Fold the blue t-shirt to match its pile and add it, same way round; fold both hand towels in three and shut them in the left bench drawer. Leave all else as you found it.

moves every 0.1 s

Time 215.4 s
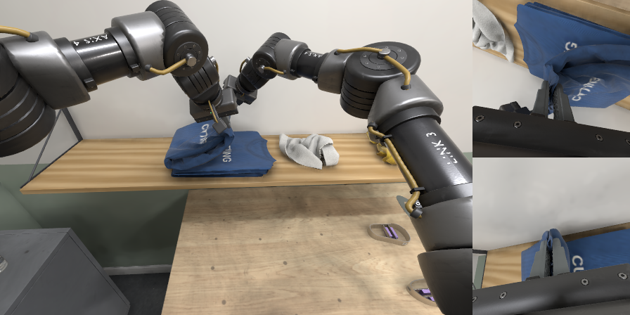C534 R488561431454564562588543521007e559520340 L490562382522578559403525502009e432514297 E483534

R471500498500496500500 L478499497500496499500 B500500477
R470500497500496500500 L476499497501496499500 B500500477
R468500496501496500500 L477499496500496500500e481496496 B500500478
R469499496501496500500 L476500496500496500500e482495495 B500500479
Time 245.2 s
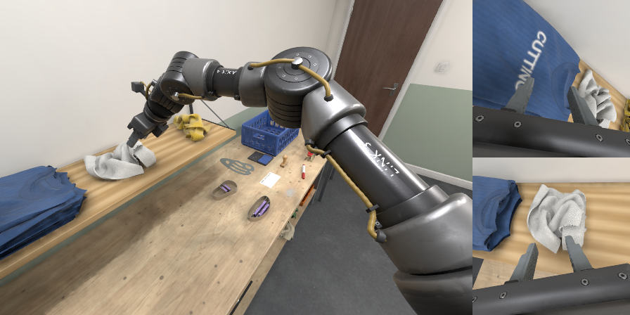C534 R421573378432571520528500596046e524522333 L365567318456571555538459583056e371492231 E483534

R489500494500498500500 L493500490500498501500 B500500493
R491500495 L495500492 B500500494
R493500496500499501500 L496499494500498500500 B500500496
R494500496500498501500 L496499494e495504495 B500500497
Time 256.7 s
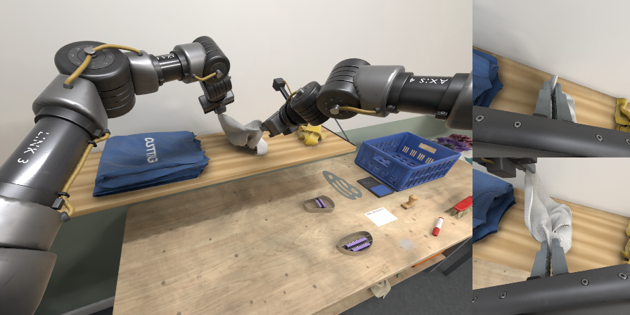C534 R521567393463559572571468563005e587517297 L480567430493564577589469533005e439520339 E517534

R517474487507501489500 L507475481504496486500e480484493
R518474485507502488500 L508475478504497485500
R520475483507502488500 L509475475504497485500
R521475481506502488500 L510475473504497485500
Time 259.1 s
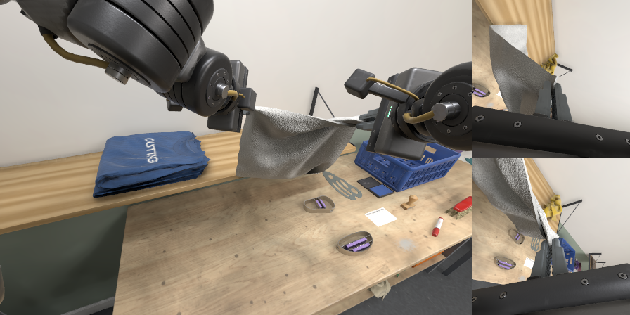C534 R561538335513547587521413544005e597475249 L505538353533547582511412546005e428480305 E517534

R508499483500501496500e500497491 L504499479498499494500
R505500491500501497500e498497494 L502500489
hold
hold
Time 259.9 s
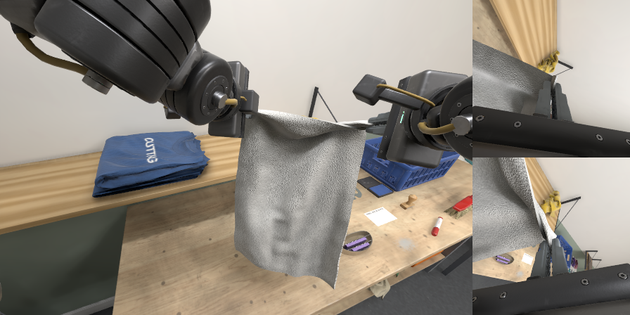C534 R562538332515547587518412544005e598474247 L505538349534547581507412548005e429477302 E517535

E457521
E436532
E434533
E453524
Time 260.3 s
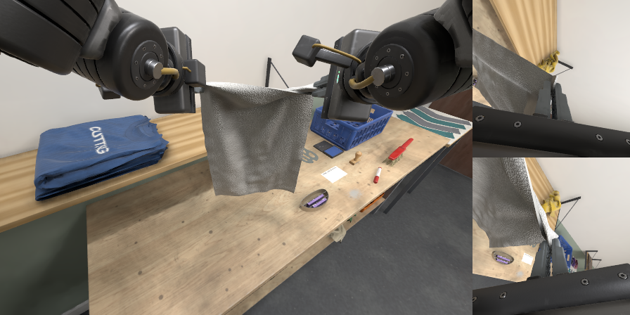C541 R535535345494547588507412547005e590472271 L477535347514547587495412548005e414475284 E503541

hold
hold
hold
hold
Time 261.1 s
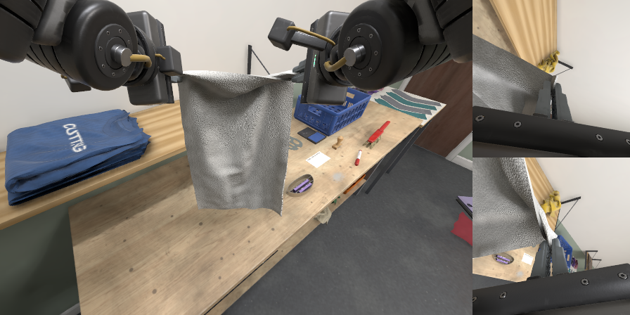C543 R529535347489547588505412547005e588471276 L470535346509547588493412548005e411474279 E500543

hold
hold
hold
hold
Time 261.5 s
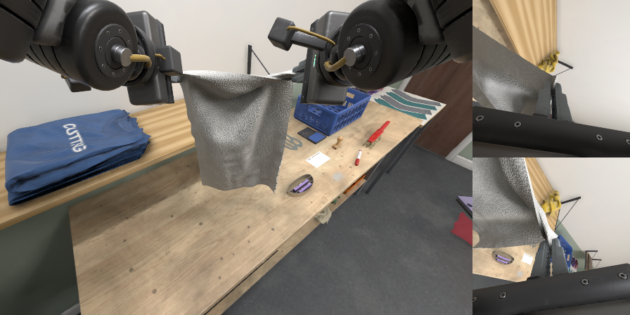C543 R529535347489547588505412547005e588471276 L470535346509547588493412548005e411474279 E500543

hold
hold
hold
hold
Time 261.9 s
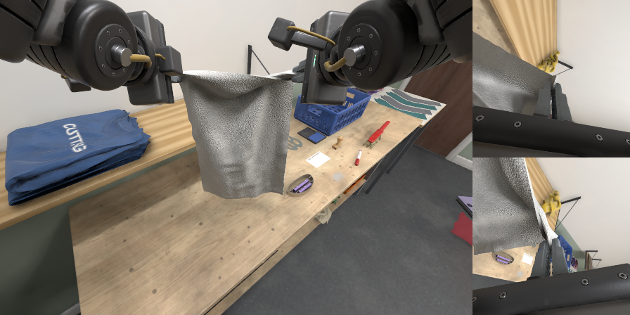C543 R529535347489547588505412547005e588471276 L470535346509547588493412548005e411474279 E500543

hold
hold
hold
hold
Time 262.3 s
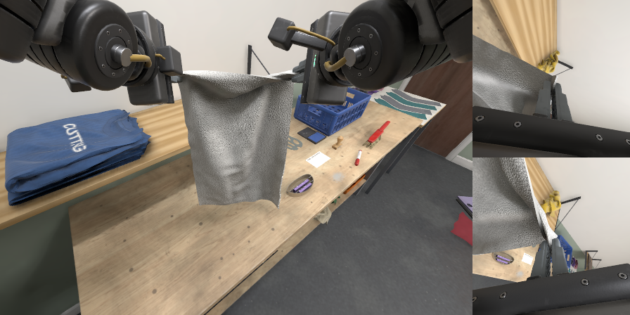C543 R529535347489547588505412547005e588471276 L470535346509547588493412548005e411474279 E500543

hold
hold
hold
hold
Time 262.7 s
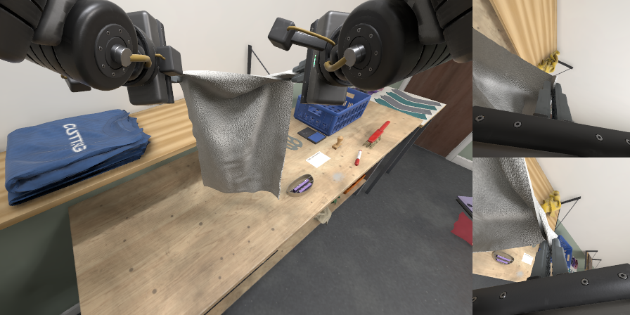C543 R529535347489547588505412547005e588471276 L470535346509547588493412548005e411474279 E500543

hold
hold
hold
hold
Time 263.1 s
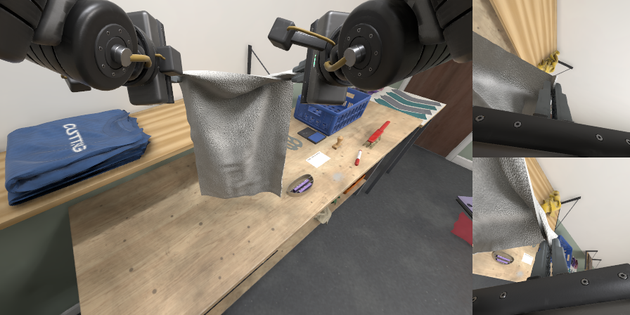C543 R529535347489547588505412547005e588471276 L470535346509547588493412548005e411474279 E500543

hold
hold
hold
hold
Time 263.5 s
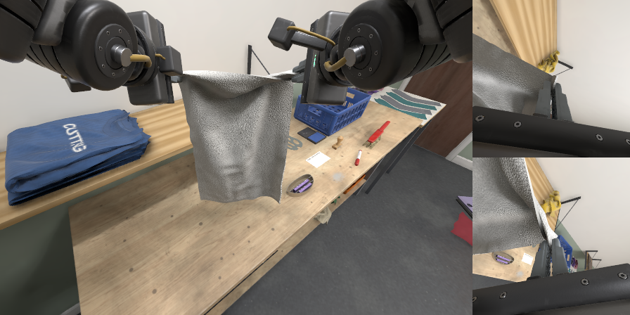C543 R529535347489547588505412547005e588471276 L470535346509547588493412548005e411474279 E500543

hold
hold
hold
hold
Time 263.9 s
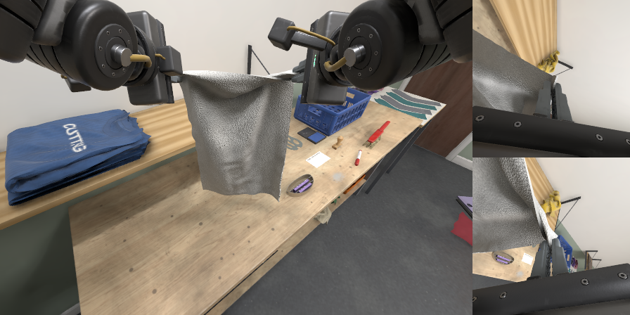C543 R529535347489547588505412547005e588471276 L470535346509547588493412548005e411474279 E500543

hold
hold
hold
hold
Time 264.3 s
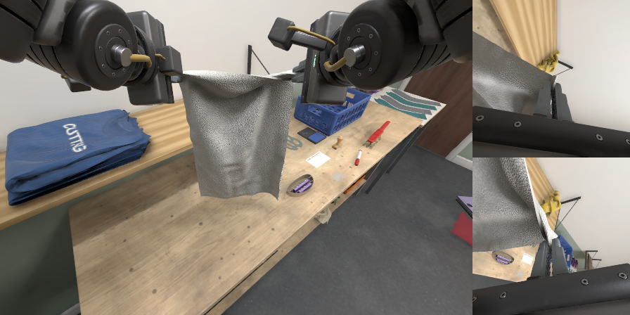C543 R529535347489547588505412547005e588471276 L470535346509547588493412548005e411474279 E500543

B499500503
B496500513
B493500527
R498499498 L496499499 B489500540
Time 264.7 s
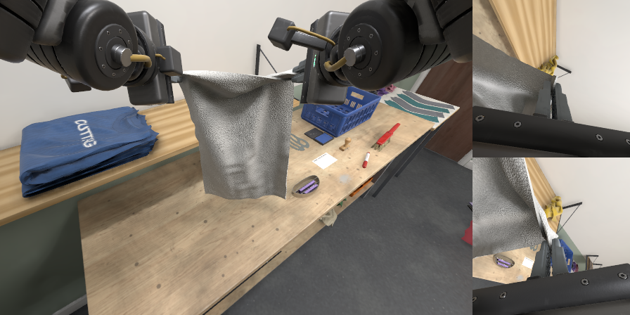C543 R529535347489547588505412548005e588471275 L470535346509547588493412548005e411474280 E500543

B486499551
R497499498 L495499498 B483499562
L496499498 B482499569
R499500499 B480499573
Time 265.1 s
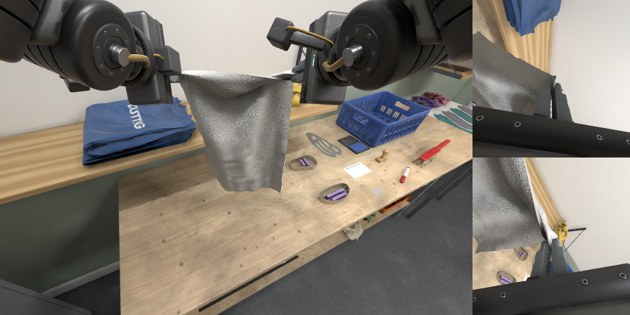C543 R528535347489547588505412547005e589471275 L470535346509547588493412548005e413474283 E500543

R501500500 B479498578
B479498577
B479498575
B480499569
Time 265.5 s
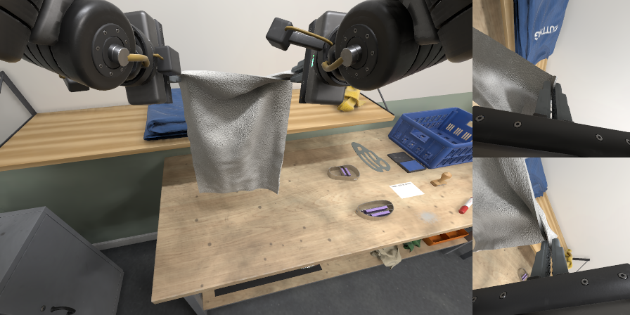C543 R528535347489547588505412547005e589471275 L469535346509547588493412548005e412475283 E500543

B482499564
B485499555
B488499545
R503501501 B491499533
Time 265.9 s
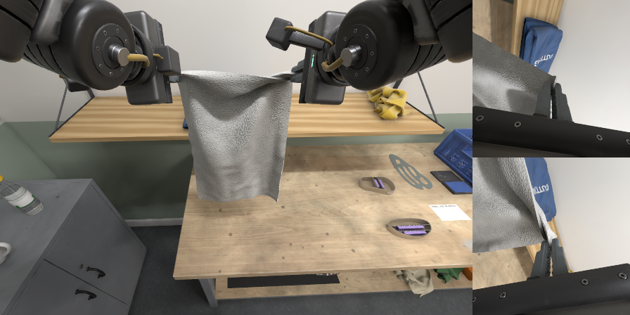C543 R528535347489547588505412547005e588471276 L469535346509547588493412547005e411475281 E500543

R503501501 L502500502 B495500518
B496500506
B487500500
R503500500 L502500500 B471500499
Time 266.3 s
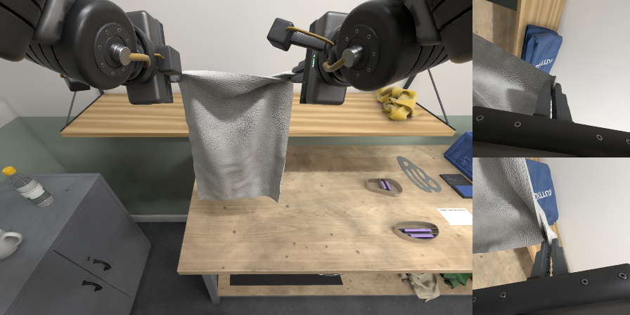C543 R529536347489547587505412548005e587471275 L470535346509548587493413548005e410474279 E500543

B457500499
B450500499
B450500499
B458500499
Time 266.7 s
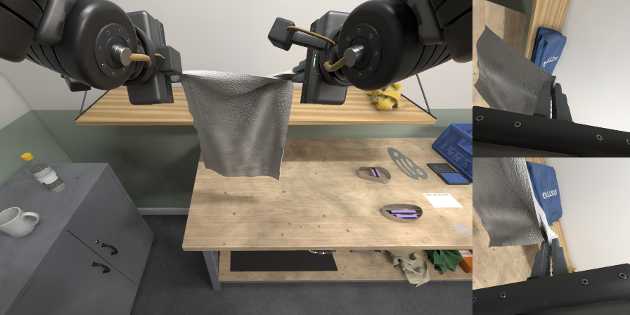C542 R529534347489546588505412547005e588471281 L470534347509546588493412547005e411475284 E500543

B472500499
hold
hold
hold
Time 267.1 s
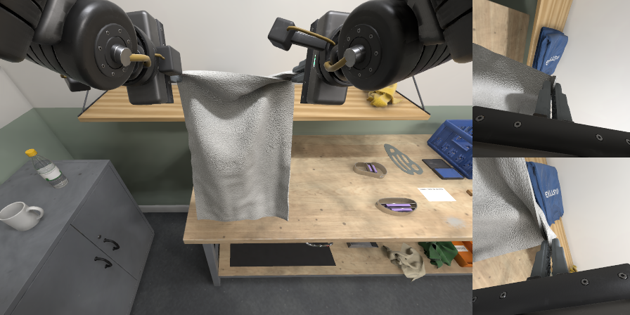C543 R529535347489547588505412548005e587471275 L470535346509547588493412548005e411474278 E500543

R500501503
hold
hold
hold
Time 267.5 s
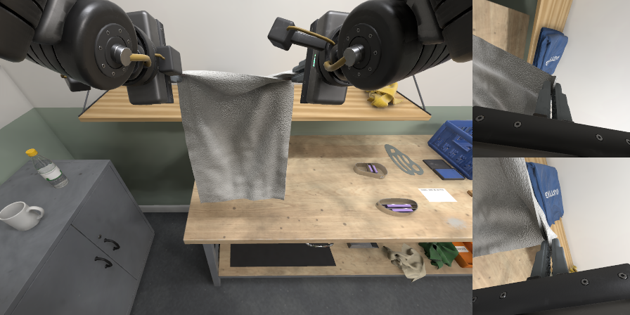C542 R529534347489546588505412547005e588471278 L470534346509547588493412547005e411475281 E500543

hold
hold
hold
hold
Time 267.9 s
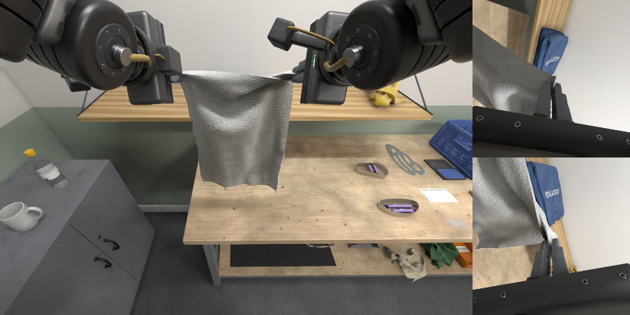C543 R529535347489547588505412548005e587471275 L470535346509547588493413548005e411474278 E500543

hold
E500503
R500499498 L500499498 E500517
E500537
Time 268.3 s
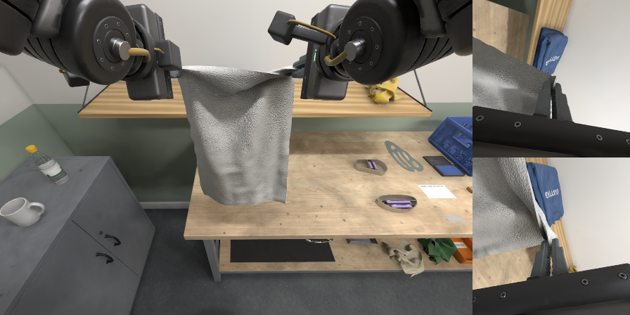C545 R529534347489546588505412547005e588471277 L470534347509547588493412547005e411474281 E500545

E500549
E500540
hold
hold
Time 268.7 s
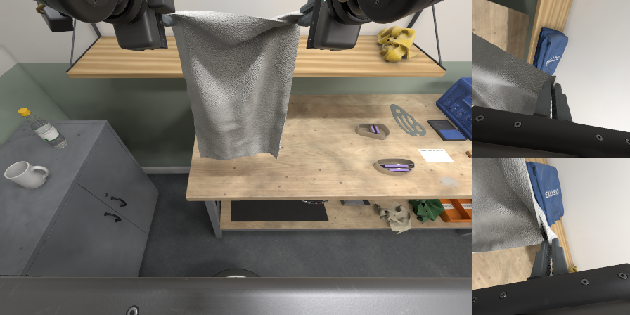C554 R529531349489547588505412547005e587467278 L470531349509547588493412548005e411471282 E500554

hold
hold
hold
hold
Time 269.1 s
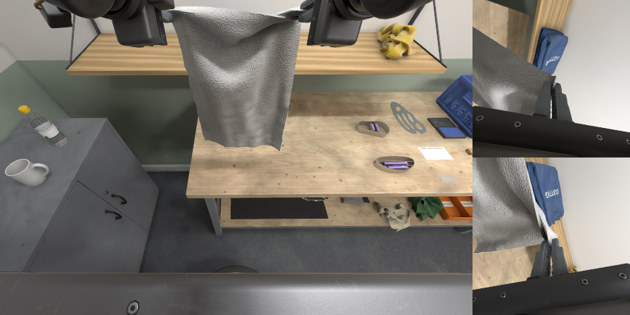C554 R529531350489547588505412547005e587467279 L470531349509547588493412548005e411471282 E500554

hold
hold
hold
hold
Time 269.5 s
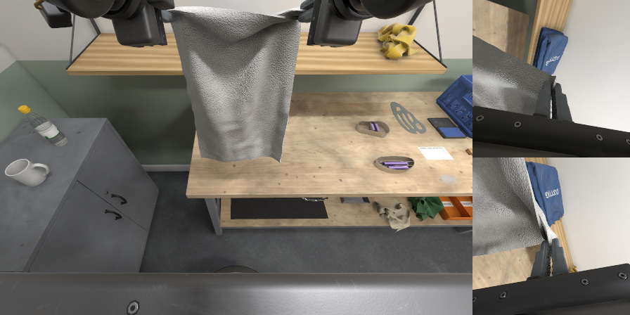C554 R529531350489547588505412547005e587467279 L470531349509547588493412548005e411471282 E500554

hold
hold
hold
hold
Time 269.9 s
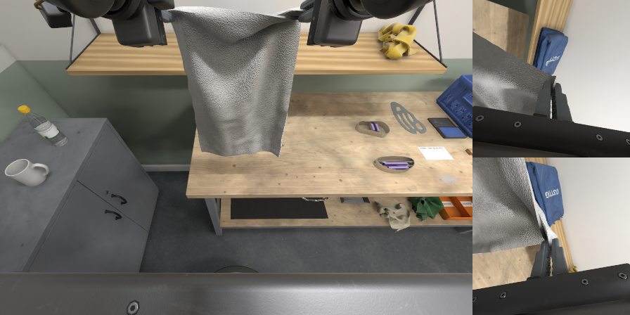C554 R529531350489547588505412547005e587467278 L470531349509547588493412548005e411471282 E500554

hold
hold
hold
hold
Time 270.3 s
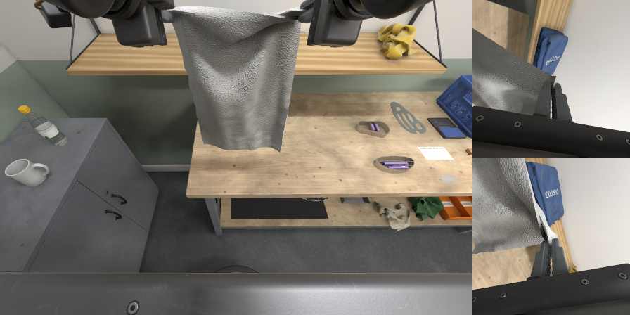C554 R529531350489547588505412547005e587467279 L470531349509547588493412548005e411471282 E500554

hold
hold
hold
hold
